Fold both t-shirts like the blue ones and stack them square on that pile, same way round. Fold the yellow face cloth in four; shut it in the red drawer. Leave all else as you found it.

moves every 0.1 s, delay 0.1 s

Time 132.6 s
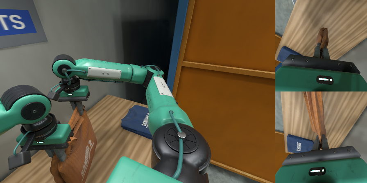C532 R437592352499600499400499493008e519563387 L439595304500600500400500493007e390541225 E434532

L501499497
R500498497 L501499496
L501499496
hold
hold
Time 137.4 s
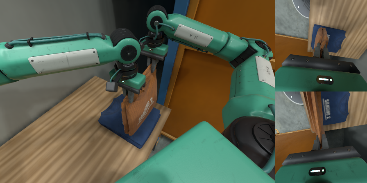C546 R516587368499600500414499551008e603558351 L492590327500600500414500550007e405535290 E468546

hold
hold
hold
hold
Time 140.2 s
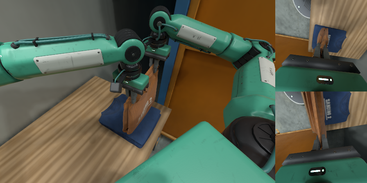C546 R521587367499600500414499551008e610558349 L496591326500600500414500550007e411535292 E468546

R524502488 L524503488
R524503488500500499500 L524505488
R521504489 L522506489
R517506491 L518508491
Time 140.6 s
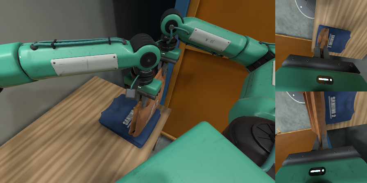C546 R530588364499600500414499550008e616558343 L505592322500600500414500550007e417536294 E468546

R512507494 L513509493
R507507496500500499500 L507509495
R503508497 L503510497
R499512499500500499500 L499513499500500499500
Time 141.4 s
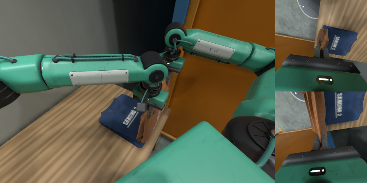C546 R534600362502600498414503550008e620560339 L510605321502600499413503550007e420543297 E468546

R488514505499500498500 L488513504498500498500
R483512508499500497500 L484511507498500497500
R480511511499500497500 L481511509499500497500
R476512512499500497500e474504520 L478511511499500497500
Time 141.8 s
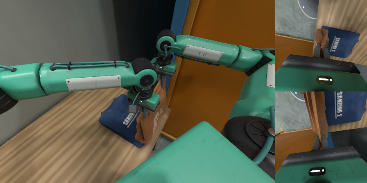C546 R528606365506600496414507550008e612563346 L505611324506600496414507550007e413549295 E468546

R474511513499500497500 L477511512498500497500
R474510514499500498500 L476510513498500497500
R474512513499500498500 L476511513499500498500e484509494
R475513513499500497500 L477512512499500498500e485510494
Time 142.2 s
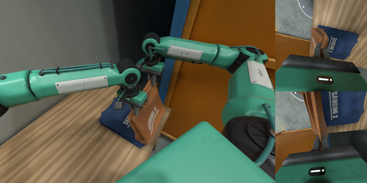C546 R518612372510599494414512550008e600565354 L495616330511599493414513550007e405553292 E468546

R476514512499500497500 L478512511499500497500e486512494
R477515511499500497500 L478515510498500496500
R477516511498500496500 L479515511498500496500
R477516512498500496500 L479515511498500496500
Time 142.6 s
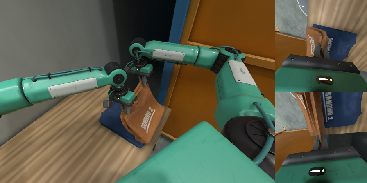C546 R507619378515598491415518550008e586569360 L485623336516598491415518549007e398560289 E468546

R477518512498500496500 L479517511498500496500
R477518512498500496500 L479518511497500496500
R478518511498500496500 L480518510497501496500
R479519510498500496500 L480518510498500496500
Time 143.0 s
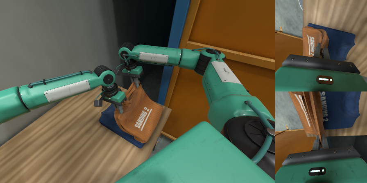C546 R497628384522597487416525548007e572573364 L476631341522597487416525549007e395568286 E468546

R479520510498500496500 L481519509498500496500
R480521510498500496500 L482519509498500496500e497514496
R482521509499500496500 L482520509498500496500
R483521508499500496500 L484519508498500496500
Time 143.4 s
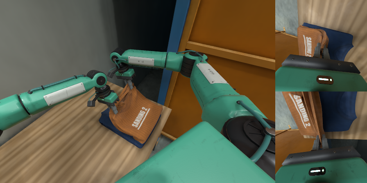C546 R488637389528594483418533547007e558577365 L467639346528595483418532548007e393574284 E468546

R484520508498500496500 L486519507498500496500
R485521507498500496500 L486520507498500496500
R486523507499500496500 L486521507498500496500
R486524506499500496500 L487522506498500496500
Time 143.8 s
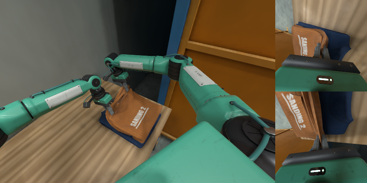C546 R481647393534592480421539546007e544581364 L461648350534592480420539546007e394581283 E468546

R487523506498500496500 L488522505498500496500
R488522505498500497500 L489521505498500496500e510513501
R490521504499500497500 L490518505498500497500
R492517503499500497500 L493516503499500498500
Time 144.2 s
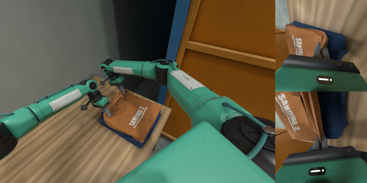C546 R476658396539589476423546545007e529586360 L456659353539589477423546545007e398588283 E468546

R494513502 L495513502499500498500
R496508500500500499500 L496508501
R499505499 L498504500500500499500
R499501499
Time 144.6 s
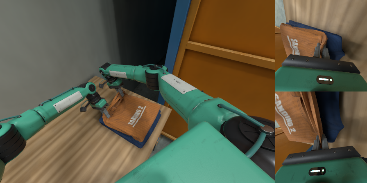C546 R474664398541588475424548544007e523588357 L454664354541588475424548544007e400591283 E468546

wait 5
R501499498 L500499499
hold
hold
hold
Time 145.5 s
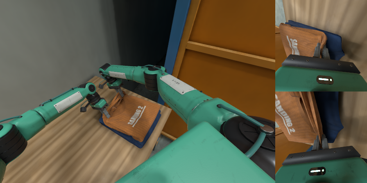C546 R474664398541588476424548544007e522588357 L453664355542588475425548544007e400591283 E468546

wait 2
R501499499 L500499499
R502500500 L500500500
R502501500 L500501501
R502501500 L501502501
R501501500
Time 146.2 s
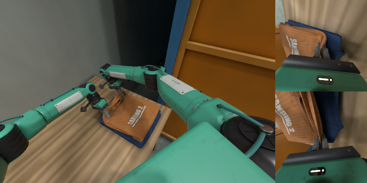C546 R474665399541588475425548545007e522588357 L454665355542587475425548544007e401591284 E468546

R501500500 L500501500
R501499499501499501500 L498500500502499502500
R500498499502499503507 L499499499503499503507
R499498499503500504500 L499498499503500504500
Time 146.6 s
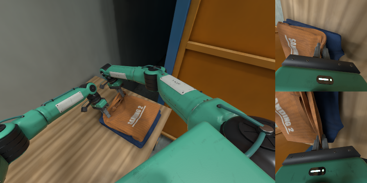C546 R474665399540589477423546544007e524588358 L453665356540589478423546545015e401591284 E468546

R499497499502500504512 L499498500502500504504
R499497499502500504500 L498498500502500504500
R498498500503500505500 L498498500503500504500
R498499500504500506500 L498498500504500505500
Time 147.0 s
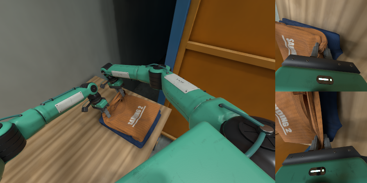C546 R473665399534592480420539546019e529588359 L453665356534592481420539546019e399589284 E468546

R497499500504500507500 L497499500504500507500
R496499501504500507500 L496499500504500507500
R496499502504500507500 L495499501504500507500
R495498501503500506497 L494499502504500506500e501492503
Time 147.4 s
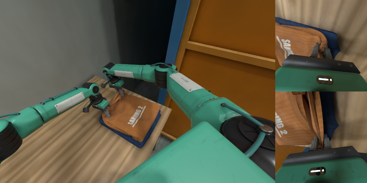C546 R472665400524596486417528548019e535588361 L451665357524596486417528548019e398586284 E468546

R494498501502500504509 L494499502502500504500
R494499502 L492499503501500502500
R494499502501500501500 L491499504501500501500
R493498502501500501500 L490499504501500501500
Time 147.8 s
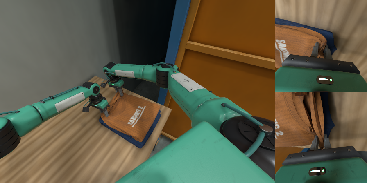C546 R470665402520597488416524549018e535588361 L448665359520597488416523549019e398584285 E468546

R493498502501500501500 L491498504
R494498502501500501500 L492498504501500501500
R494498502501500501500 L492498503
R494497502501500502500 L493498502501500502500
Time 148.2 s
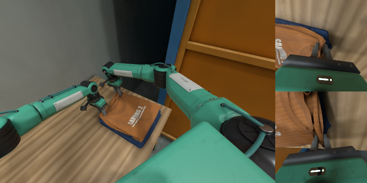C546 R466665403519598489416522549018e532588360 L444665361519598489416522549019e398584285 E468546

R495495502502500503497 L494496502502500503497
R496490501503500504496 L495491502503500504508
R496486500503500504500 L495486501503500504497
R497482501503500505500 L496482500503500505500
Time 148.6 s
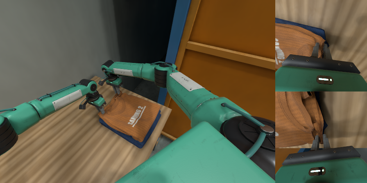C546 R465662404514599492415516549014e534587361 L442662362514599492415516550017e398582285 E468546

R496480501502500505500 L496481500503500505500e498484503
R497483500502500503500 L497484500502500503500
R498489499501500502500 L498488500501500502500
R499494499 L499494499
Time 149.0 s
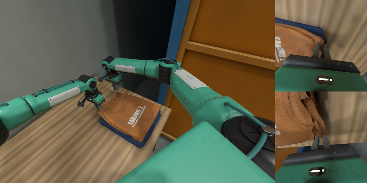C546 R463656405508600495414510550014e538584362 L440656363508600496414509550013e395576285 E468546

hold
hold
hold
hold
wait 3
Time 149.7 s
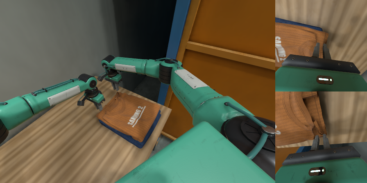C546 R463655405508600495414509550014e539583363 L441655363508600496414509550012e395575286 E468546

hold
R504499496501500500496 L503499496501500500503
R508499494501500501493 L506500494501500501495
R513501491502501502500 L510501491501500502500
R516502489502501503495 L514503488502501503492
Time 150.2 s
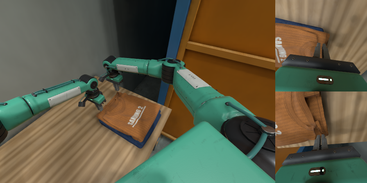C546 R466655403506600497414507550005e545584363 L443655361506600497414507550005e395575285 E468546

R517504489502500504500 L513506488502501504500
R515506490502500504500 L512508490502500503500
R511509492502500503500 L510510492502500502500
R508510494501500502500 L507511494501500502500
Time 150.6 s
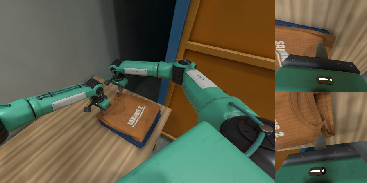C546 R473658400501600500414501551000e556585363 L448659357501600500414501551000e396576286 E468546

R506514495 L504513495
R504516496 L503515496e506507502
R502513497 L502512497
R501508498 L501507498
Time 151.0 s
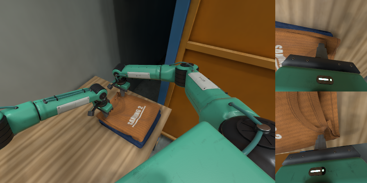C546 R475664399500600500414500551000e558587362 L450665356500600500414500551000e398577286 E468546

R500503498
R500500498
hold
hold
hold
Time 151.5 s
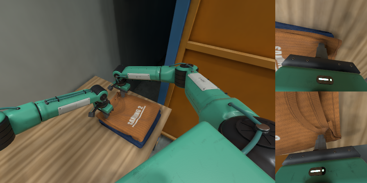C546 R475666398500600500414500551000e558589362 L450666356500600500414500551000e398579286 E468546

R500499499
L500500499
R499500498
hold
R500500499
hold
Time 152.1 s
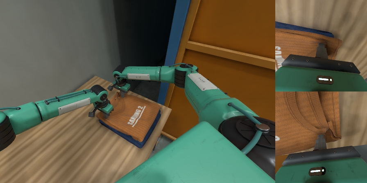C546 R475666398500600500414500551000e557589362 L450666356500600500414500551000e398579286 E468546

R499500499 L499500499
R498500500 L497500500
R496499501 L495499502
R494499502 L494499503
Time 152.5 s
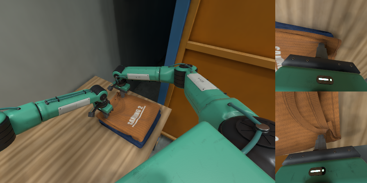C546 R474667399500600500414500551000e556589362 L449666357500600500414500551000e398579286 E468546

R494499503 L493499503
R494500504 L493499504
R493500503 L493499504
R493499503 L493500504
